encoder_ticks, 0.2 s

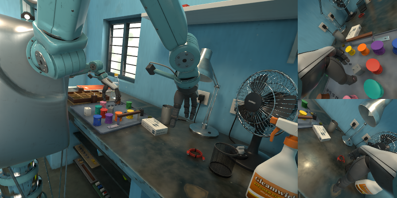R joints 23 147 -57 127 -1 15 118, 302 -501 206, 0 0 -100, 100 0 0, 96, tips 15 -12 123, 21 106 124, 4 106 125. L joints 63 31 -60 109 58 -73 13, 472 44 96, -1 0 -100, -59 80 1, 52, tips 15 -13 124, 22 -80 125, 4 -81 125. Torso joints 330. Base. Camera -135 -672 376, 79 56 -25, 60 -79 13
2315,3717,1404,3490,2039,2220,3391,96,15,-12,123,21,106,124,4,106,125,2764,2396,1370,3293,2705,1213,2199,52,15,-13,124,22,-80,125,4,-81,125,330,0,0,2048

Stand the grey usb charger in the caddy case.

2316,3716,1403,3490,2039,2221,3391,96,15,-12,123,21,106,124,4,106,125,2749,2374,1354,3268,2688,1235,2182,52,15,-13,124,22,-80,125,4,-81,125,330,0,0,2048
